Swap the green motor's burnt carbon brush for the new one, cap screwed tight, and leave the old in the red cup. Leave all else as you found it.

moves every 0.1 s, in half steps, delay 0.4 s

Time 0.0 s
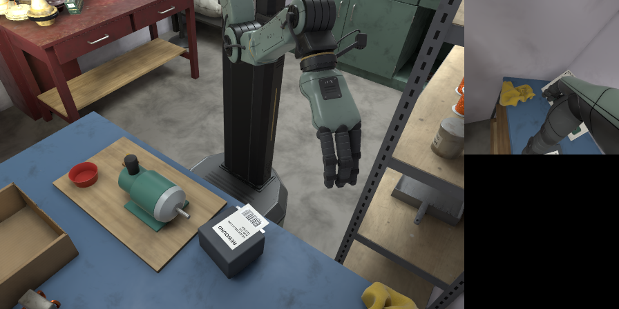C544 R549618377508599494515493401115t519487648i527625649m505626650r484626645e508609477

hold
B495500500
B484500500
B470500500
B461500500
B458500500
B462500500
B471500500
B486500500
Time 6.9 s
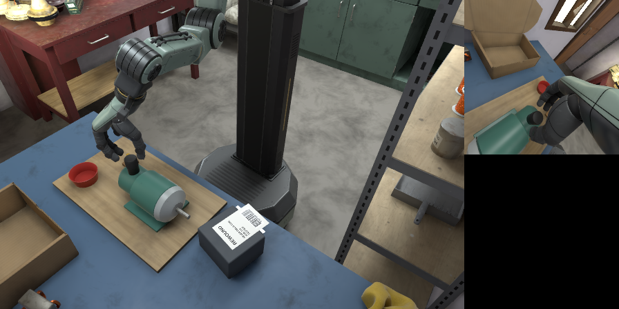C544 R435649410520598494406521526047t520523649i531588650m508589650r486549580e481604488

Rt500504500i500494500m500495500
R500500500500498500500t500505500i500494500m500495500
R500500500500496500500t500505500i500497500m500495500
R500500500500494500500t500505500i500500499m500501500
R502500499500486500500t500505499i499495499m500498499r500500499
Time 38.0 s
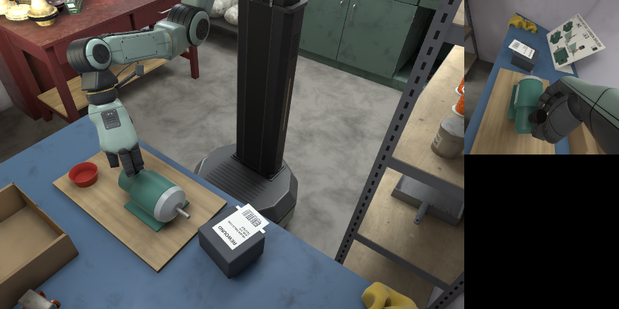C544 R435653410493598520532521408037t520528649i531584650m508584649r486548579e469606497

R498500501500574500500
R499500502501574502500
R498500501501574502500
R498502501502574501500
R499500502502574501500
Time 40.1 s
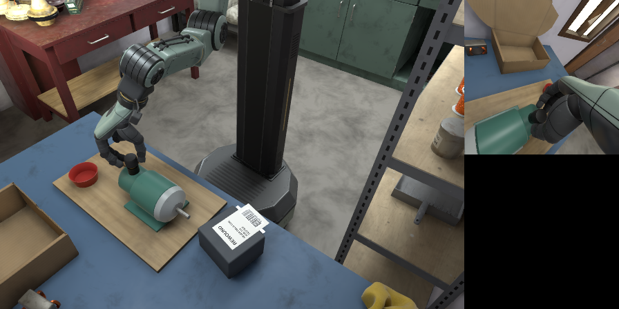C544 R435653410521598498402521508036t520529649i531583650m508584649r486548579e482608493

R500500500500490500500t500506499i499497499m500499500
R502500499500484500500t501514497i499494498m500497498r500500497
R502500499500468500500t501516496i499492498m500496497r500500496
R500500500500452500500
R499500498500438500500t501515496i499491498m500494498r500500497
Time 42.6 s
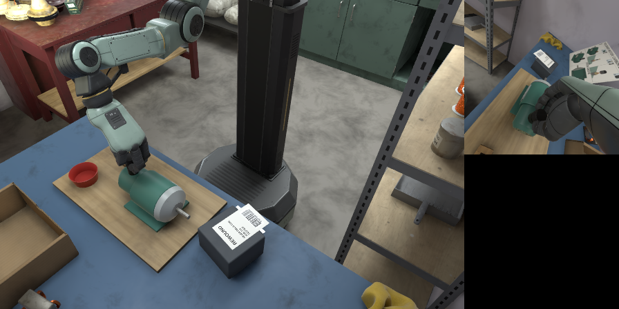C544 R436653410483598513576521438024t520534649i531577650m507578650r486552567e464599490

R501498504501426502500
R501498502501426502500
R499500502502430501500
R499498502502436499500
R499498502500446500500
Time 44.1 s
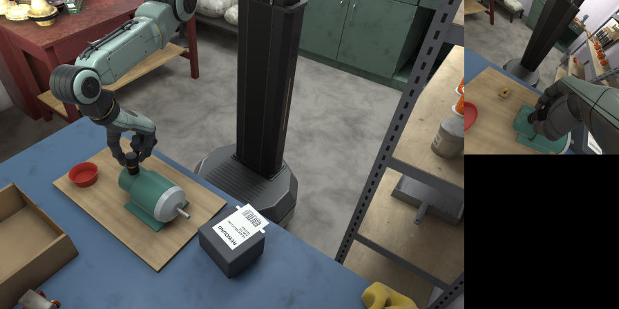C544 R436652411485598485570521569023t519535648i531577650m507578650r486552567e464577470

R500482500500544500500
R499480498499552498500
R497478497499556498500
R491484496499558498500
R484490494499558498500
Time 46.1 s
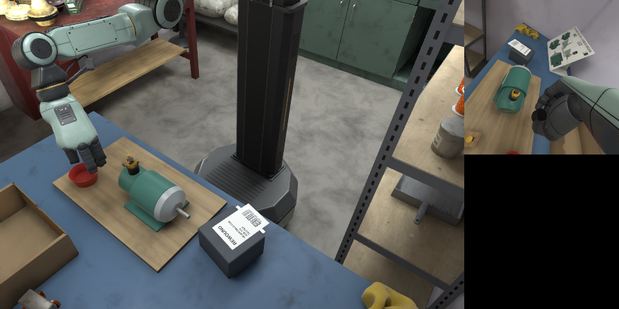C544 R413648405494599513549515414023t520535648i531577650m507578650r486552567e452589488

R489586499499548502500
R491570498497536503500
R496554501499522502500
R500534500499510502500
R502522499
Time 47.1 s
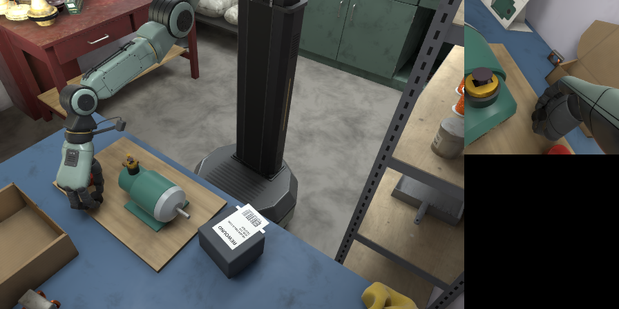C544 R407683404504599512477512403023t520535648i531577650m507578650r486552567e458597492

Rt502512497i497491497m500494497
Rt502509498i498493498m500496498
R500502500500498500500t501504499i500498499m500499499
Rt500501500i501500500m500500501
Rt500500499i501501500m500501500
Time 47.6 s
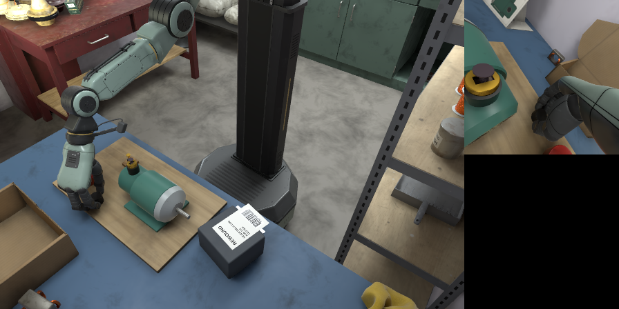C544 R407683404503599512477512403023t520535648i531577650m508578649r486552567e458597492

Rt500499500m500501500
Ri500501500m500501500
R500498500t500498500i500503500m500503500
R500494500t500493500i500510500m500508500r500498503
R500486500t500490500i499512500m500510500r500497507
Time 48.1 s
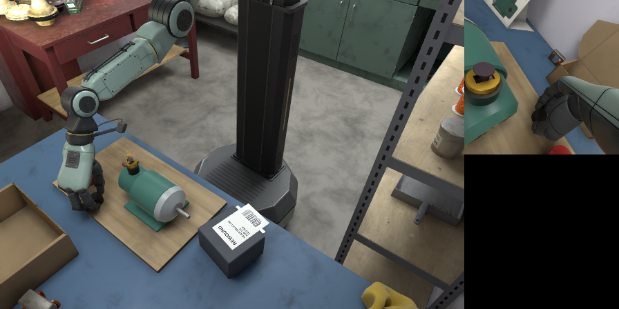C544 R407683404503599512478512403026t520533649i532578650m508579650r486552567e458597492

R500468500t500490500i499510500m500510500r500497508
R502450501499498502500m500505500r500498508
R507434502498488509500
R511424503498476515500r500500503
R513414502496464522500r500500502
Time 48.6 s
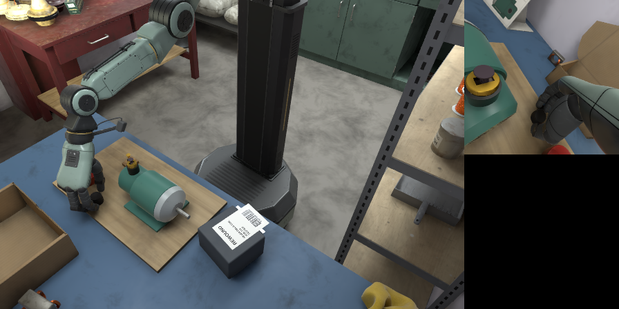C544 R407682404503599512478512403041t520526648i531587650m508586649r487550571e458598493

R516414504495458524500
R514428504494460523500
R510442505495468518500
R506466505497480511500
R502486501499490504500
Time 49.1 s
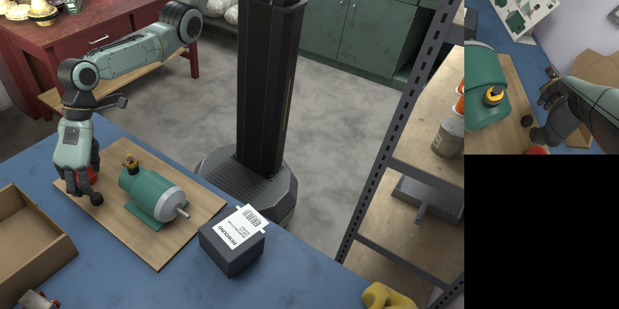C544 R409663404489599508494507400052t520520648i531592650m509591649r487548579e464605499

R500496500
hold
hold
hold
Rt500499500i500502500
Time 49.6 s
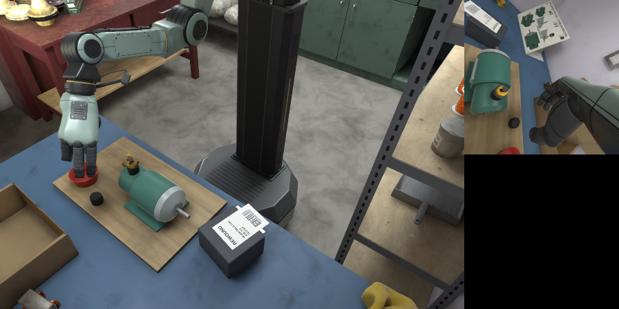C544 R411650405473596499518504402052t520520648i531592650m509591649r487548580e467608502

Rt500492502i498510502m499489496
Rt499481502i494521502m498471476
Rt500473500i492527499m499463453
Rt500476497i493522496m500476454
Ri494512496m501492468
Ri497504498m501499486
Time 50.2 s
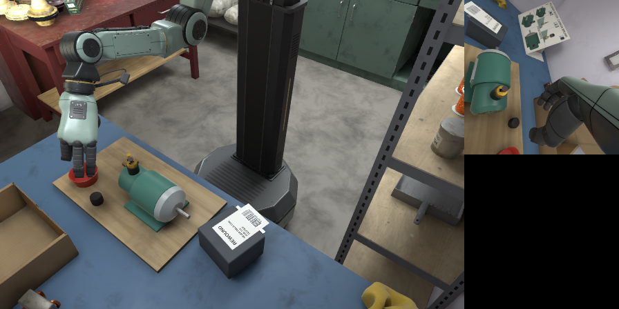C544 R411649405473596499518504402055t520518649i530595651m508589649r487548580e466608502

Rm501499493
Rt500499500
hold
hold
hold
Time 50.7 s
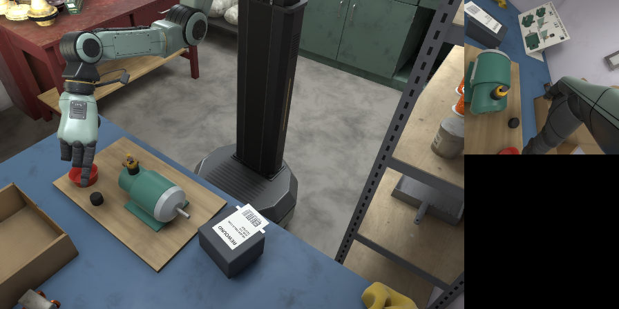C544 R411649405473596499518504402081t519488648i520622649m507553593r487548580e466608502

R509498502497492505500i499501500
R523496506495484510500t500504501i499497500
R537492512490472515500t500507501i499494500
R548490515485462521500t500510501i500491500
R555490517482456524500t500510500i500490500
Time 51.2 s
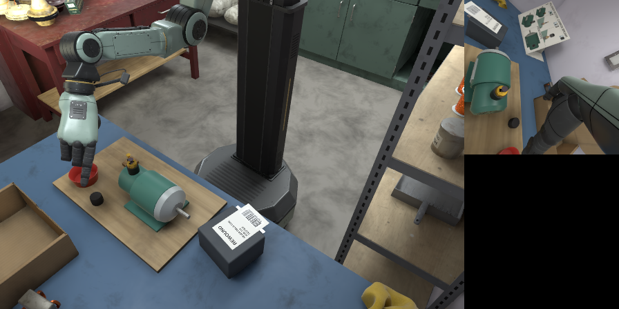C544 R411649405473596499518504402080t519487648i520620650m508552590r487548580e466608502

R558490519480452525500t500510500i500490500
R558492520477452521500t500510500i500490500
R554494520477454519500t500511500i500490500
R547496518477458515500t500511500i500489500
R537500514480466510500t500511500i500489500
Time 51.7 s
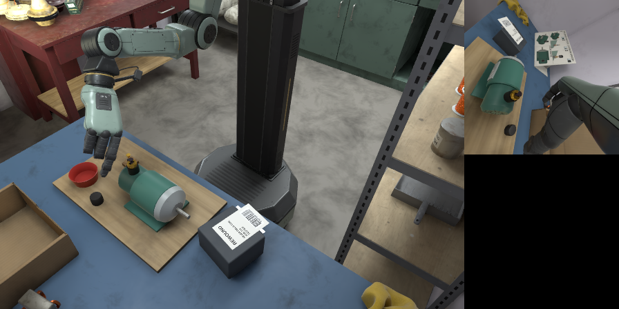C544 R421647407461589478546499411064t520498649i519610650m508553590r487548580e474616511

R523508508487478506500t500510500i500489500
R511512503494488502500t500510500i501489500
R504510501498496501500t500510500i500494500
R501506502t500510500i500495500
R501502502t500501499i500496499
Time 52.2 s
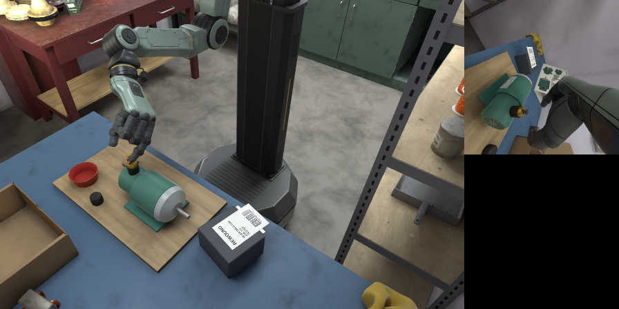C544 R435644411462574445578493437040t520514649i519593650m508552590r487548580e482622524

Rt501506499i502489498m500500497r500501498
Rt500501500i500499500m499500500r500501500
Rt500503501r500500501
Rt500501500i499500500m500500501r500499500
R500506500t500501500i500499500r500499500
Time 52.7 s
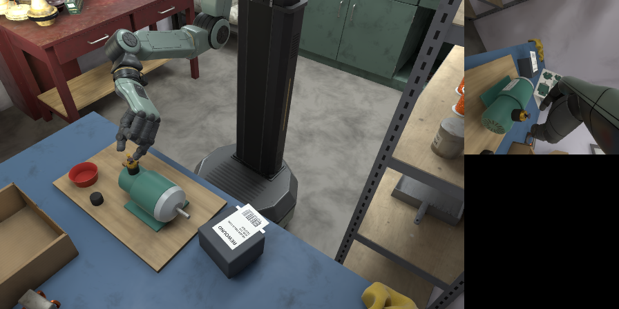C544 R436646411464572441581492442020t519528649i520582650m508552590r487548580e483623525

R500512500t500503500i501496500
R500518500t499505500
R500522500i500496500m500500501
R500522500t500505500i500496500
R500520500t500504500i500496500
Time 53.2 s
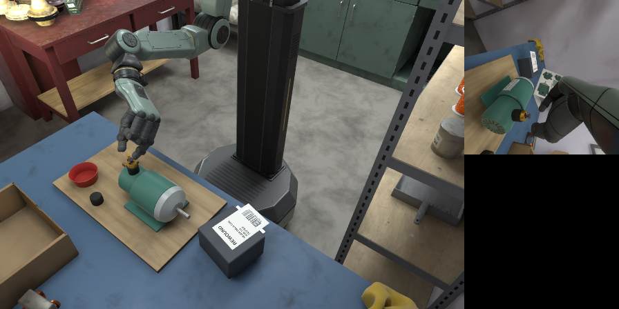C544 R436647411464572441581492442016t520530649i520579650m508552589r487548579e483623525

R500514500t500504500i500496500
R500508500t500504500i500496500
Rt500504500i500496500
Rt500504500i500496500
Rt500505500i500495500
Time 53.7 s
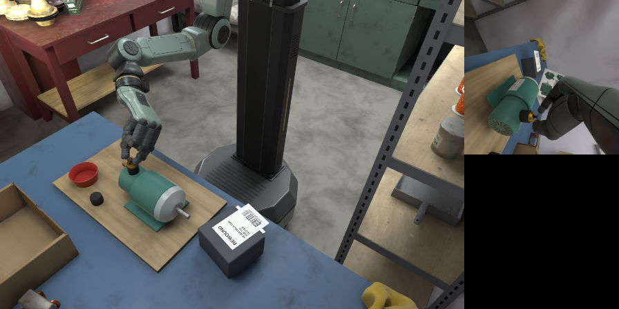C544 R436653411464572441581492441007t519537649i521573650m508552590r487548579e483623526

Rt500503499i500497499m500500499
R499502498t501506498i501494498m500500497r500501497
Rt501505498i501495498m500499496r500500496
Rm500500496
Rm500500496r500500497
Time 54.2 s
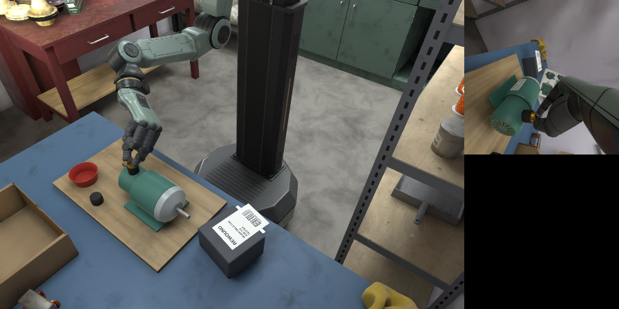C544 R436654411464572441581492442001t519541649i521569651m508552590r487548579e483623526

hold
Rm500500497r500501498
R500500500
R500494500
R500486500
R500472500
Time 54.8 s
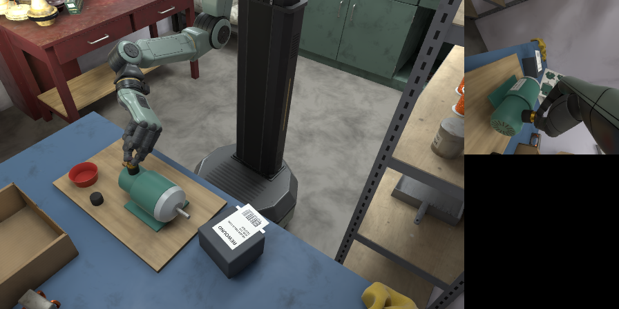C544 R436654411464572441581492442000t519544648i522566650m508552584r487549574e483623526

R498462501
R494460502
R488462503502500499500
R469474509505504494500
R444486516506508492500
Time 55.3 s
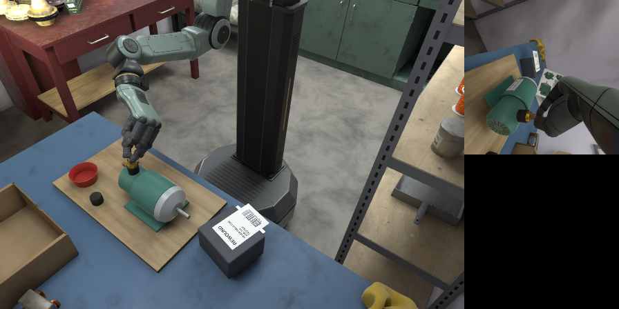C544 R436649411464572441581492442000t520544648i522566650m508552582r487549573e483623526

R419498524509510489500
R406510528513510488500
R406524528513512486500
R410536526513514486500
R419554524514514485500
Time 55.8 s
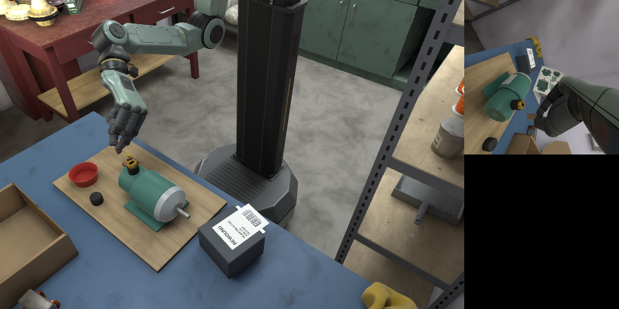C544 R427642414465576445578491438000t520544648i522566650m508552582r487549573e478621523

R431568520513514486500t500503500
R442572517511514486500i500496499r500501499
R454566514509510489500t500504499m500501498r500501498
R471550508506506492500t501505499i501495499r500501498
R487532504503504497500m500501497r500501498
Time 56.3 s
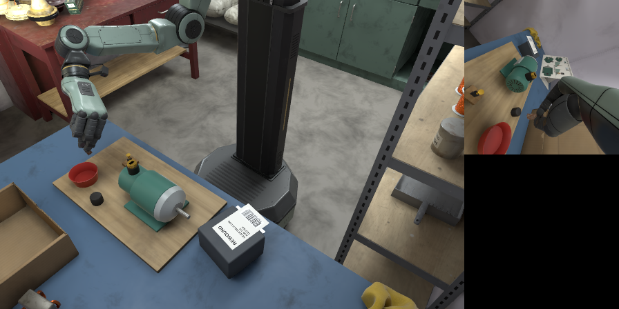C544 R403653422471586459569489428000t519544648i522566650m508552582r487549573e463614518

R496516501r500501498
R501506502t500504499
Rt500503499i500497499m500500501r500499500
Rm500499502r500499502
hold
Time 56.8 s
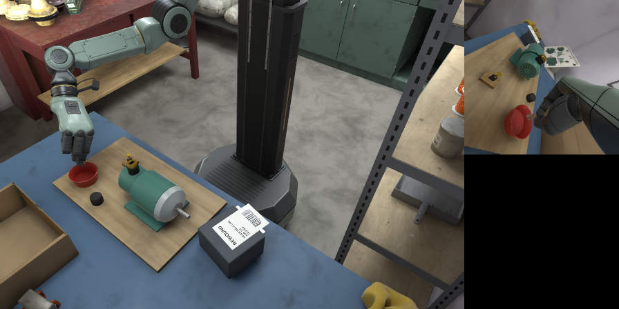C544 R393668425476591466563488423000t519544648i522565650m508553579r486551571e454608515

Rm500500502r500500502
R502502499
R502506499
R500512500
R498520501
R498528501
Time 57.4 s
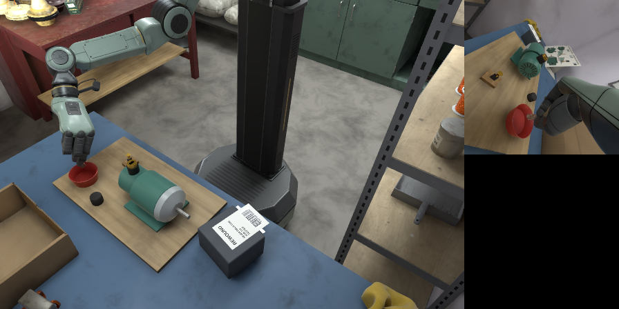C544 R393668425475591466562488423000t519544648i522565650m508553581r486550572e454608515

R500532500
R501530502
R501524502
R500516500
R500510500
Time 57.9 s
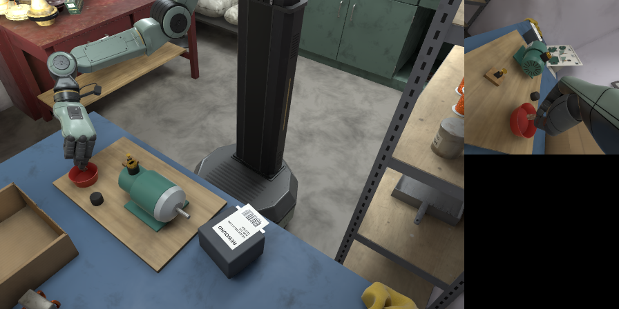C544 R393673425476591466562488423000t519544648i522565650m508553582r486550572e453608514

hold
hold
R500502500
hold
hold
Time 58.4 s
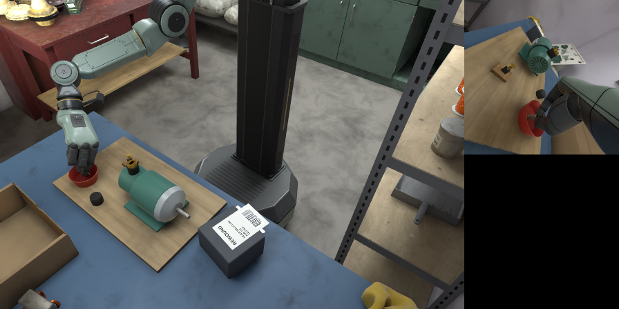C544 R393678425475591466563488423000t518544648i522565650m508553582r486550572e452607514

Rt501502500i500498500
R500502500500498500500t500501500i500499500
Rt500499500i500500499
R500500500i500501500
R500498500500502500500t500499500i500501500
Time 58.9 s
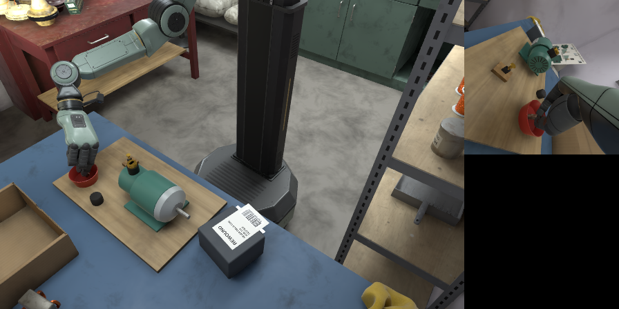C544 R393679425475591466562488423000t518545648i522565650m508553582r486550572e452607514

R500494500t501499500i500502500
R500480500t500497500i499503500
R502468501t501493500i499508500m500500502r500499503
R512462505497500503500t501490500i499511500m500499504r500499505
R524462512495500506500t501488500i499513500m500498505r500499505
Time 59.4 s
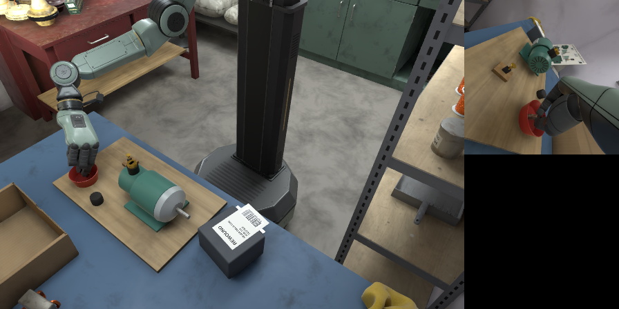C544 R393679425476591466563488423000t518543648i522567650m508553582r486550572e452607514

R542474521492498509500t500488500i498512500m500499504r500499504
R558488529487498514500t500491500i498510500
R571498535484496517500i499506500m500501502
R576502540482496518500r500500501
R579506541482496518500m499500502
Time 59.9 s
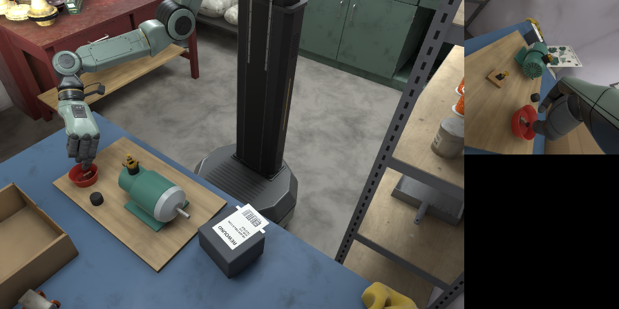C544 R396670426473590464563488423013t519533648i521578650m508552586r487549577e458611518

R574510539484496517500
R561512530487498514500m500500501
R537516518492498509500
R517516509495498504500
hold
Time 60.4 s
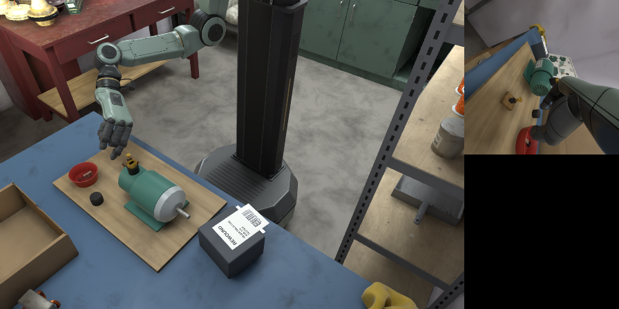C544 R414669436462578451567487427026t519525648i519588650m508552589r487548580e482624534

R500506500
R500502500
hold
hold
hold
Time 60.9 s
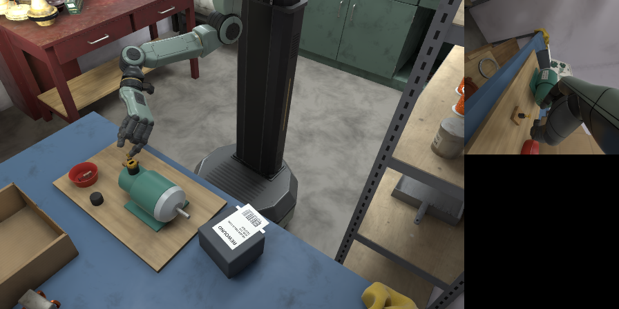C544 R423671441457572445569487429027t519524648i520588650m508552590r487548580e493627543

R500506500t500502500i500497500
R500512500t500505500i500495500
R500518500i500495500
R502522499t500504500i500495500
R502522499t500503500i500495500
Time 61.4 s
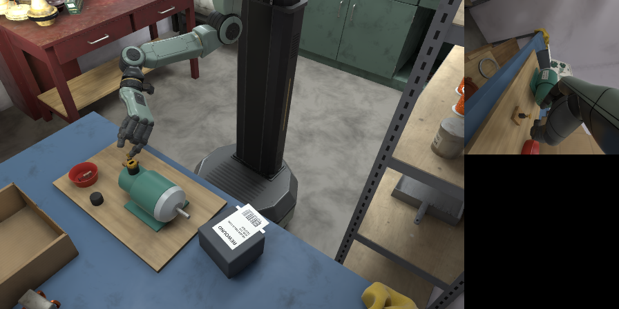C544 R423672441457572445569487429027t519524648i520588650m508552590r487548580e493627542

R500520500t500503500i501495500
R500514500t500503500i501494500
R500508500t500504500i501495500
R500506500t500504500i500495500
Rt500504500i500495500
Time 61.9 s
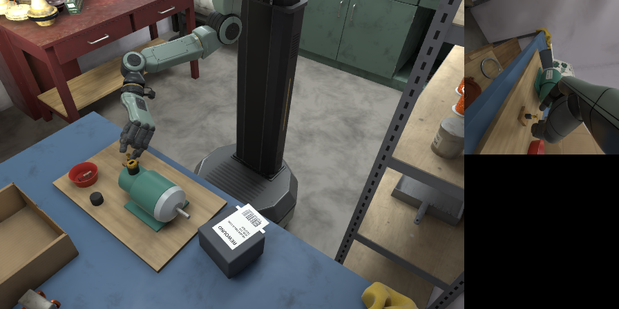C544 R423677440457572445569487429018t519530648i520582650m508552590r487548580e492627542

Rt500504500i500495500
Rt500504500i501495500
Rt500504500i501494500
Rt500504500i501495500
Rt500504500i501494500
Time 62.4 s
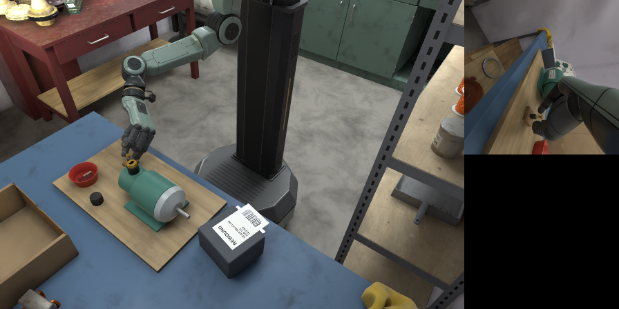C544 R423679440457572445569487429009t520535649i521574650m508552590r487548580e492627542

Rt500504500i501495500
Rt499504500i500496500
Rt500502499i500496498
Rt501506498i501492497m500500497r500500498
Rt501511496i502490496m500499496r500500496
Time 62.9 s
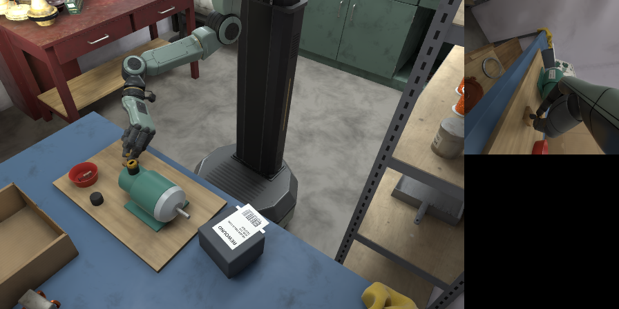C544 R423679440457572445569487429000t520541649i522566651m508552590r487548580e492627542

Rt501514496
R499494502t501515495i502491496m500500496r500500496
R499486502m500500496r500500497
R500472500t501514496m500500496r500500497
R501458496t501512496m500500496r500501497
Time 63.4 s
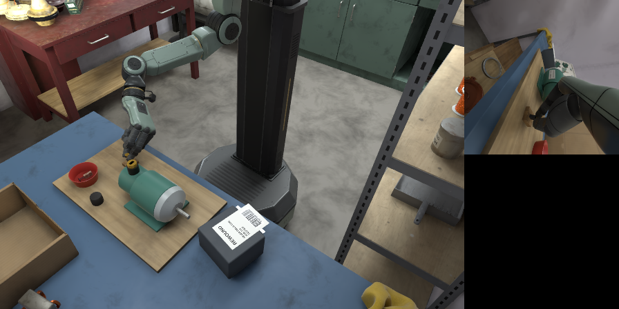C544 R424679440457572445569487429000t520541649i523561650m508552587r487548578e492627542

R506444486t501512497i501493497m500500496r500501497
R510432476m500500496r500501497
R513420467m500501497r500501497
R515414460t502514496m500501498
R519418457m500502498r500501498
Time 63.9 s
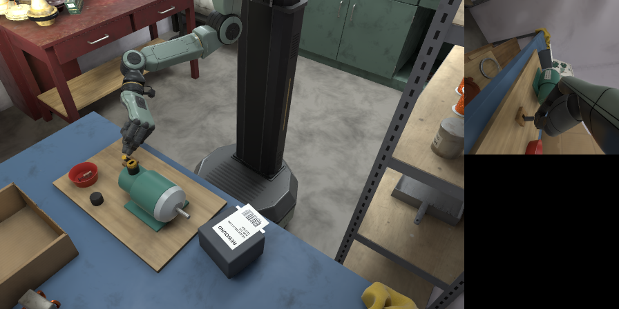C544 R424673440457572445569487429000t519545648i524556648m508552581r487549572e493627542

R520426455r500502499
R522444448t503512497i500496499m500501498r500501498
R524464441t501505499i499503501r500501499
R526486438t501504499i499503501m500499502r500499502
R524498441t501503499i500502500m500499505r500499504
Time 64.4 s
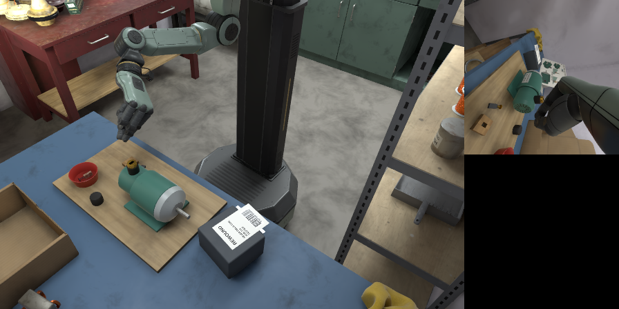C544 R428652431457572446569487428000t518544648i524556648m508553577r487550568e491626539

R521506456m500499506r500498505
R513512473
R507514488m500500503r500499502
R501512498r500500501
hold
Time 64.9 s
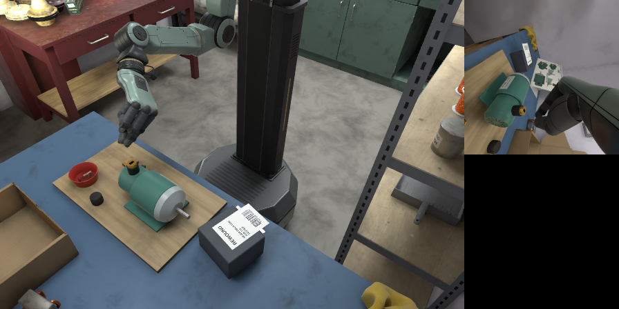C544 R435643415457572446569487428000t518545648i523559649m508553577r487551569e487625530

R500504500i500502500
hold
Rt501503499
hold
hold
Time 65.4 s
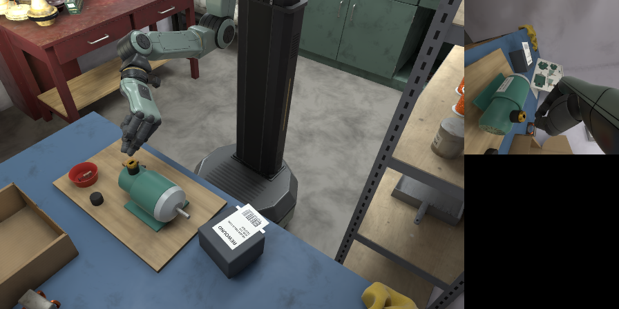C544 R436646411457572445569487429000t518544648i524558649m508553582r487550573e487624529

Rt501501499i500506501
Rt501490502i498521505m500500501r500500501
Rt499467503i496546504m500500503r500499502
Rt501453502i497558500m500500506r500499505
Rt501454497i498549495m500500506r500499506
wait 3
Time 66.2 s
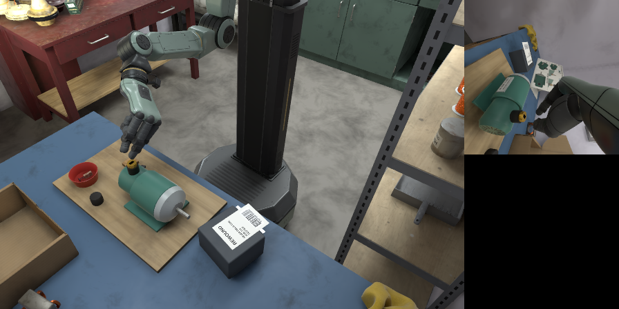C544 R436646411457572445569487429013t518532650i522577654m508553584r487549574e487624529

hold
hold
hold
Ri499499500
hold
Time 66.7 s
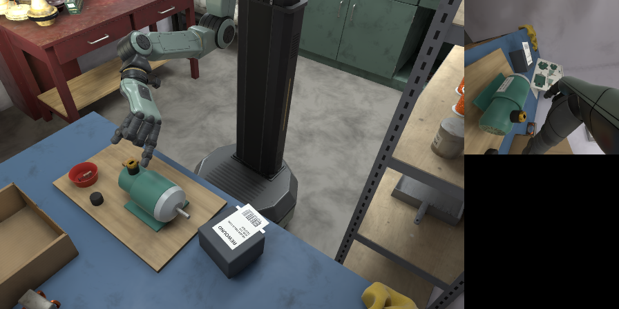C544 R436646411457572445569487429084t519486647i520626648m508553589r487548580e487624529

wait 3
R499500504502508499500t500508502i500491502
R496502509505520496500t500511502i500487502
R496502514508532491500t500513501i500486501
R496500516509544489500t500511500i500488500
R495500518509550489500t500509500i500490500
R494502521507552490500t500509499i500490494
R494502521507552488500t500508498i500490489
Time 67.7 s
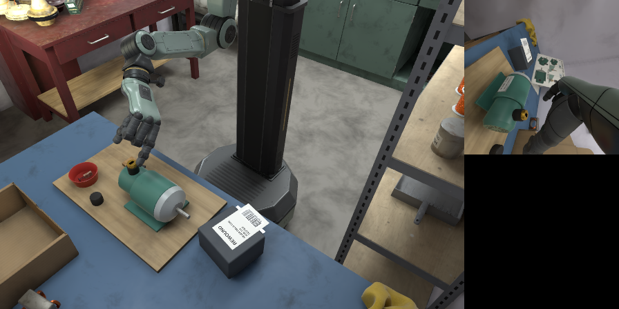C544 R436647413453574452561488421069t519495649i520614650m508553589r487548580e488625530

R494502521506552486500t501509492i502490484
R492502521504554484500t501510485i502491486
R492502523503558482500t502510482i502491492
R492504523501560483500t502509487i502491497
R494506523499560484500t501509494i501494499
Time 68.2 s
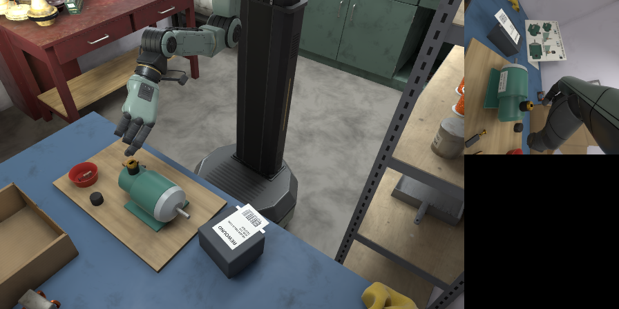C544 R434648419447583483515490402044t519511648i520595641m508553589r487548580e493626532

R495512520497560482500t500510499i500495500
R494518516495560483500t500508500i500495500
R496526514493558483500
R497532511491558484500t500501500
R497534511492560486500t500501500i500499500
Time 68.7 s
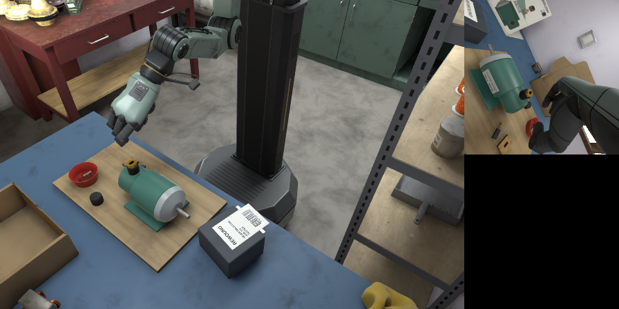C544 R432649427461592510459492409022t522526629i523582630m508553589r487548580e493625527

R498534509488560489500t500502500
R498534509486560489500t500500499i500498499
R499536511485560490500t501502498i501496498m500500497r500500498
R498534509483558492500t500500499i500499500m499500500r500500501
R498534509484554496500t500501501i500502501m500500501r500500501
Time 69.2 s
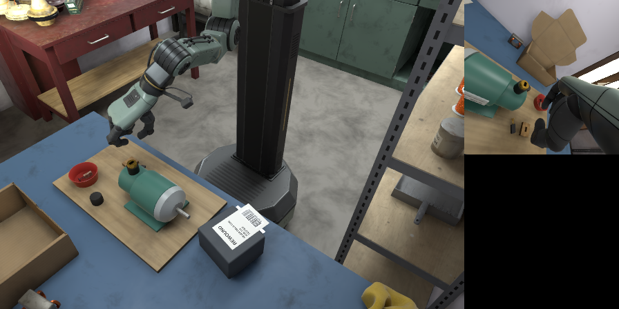C544 R432658431484597517415496447013t522533629i523578631m508553589r487548580e492623520

R500536506487546498500r500500501
R499538504491534498500
R499538502494524500500
R500538500496516499500
R502532499496512499500
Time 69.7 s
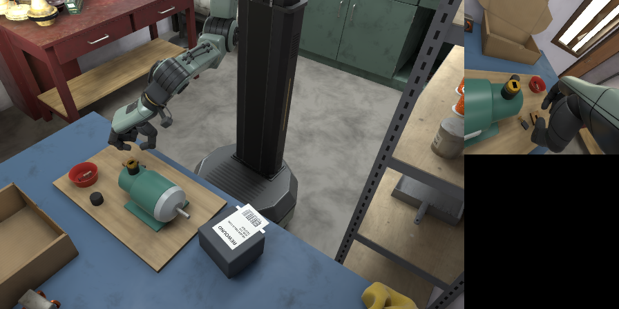C544 R432668433499600506400499500011t522535628i524577630m508553589r487548580e491621515

R500526500496510501500
R500518500498506501500
R500510500
R500504500
hold
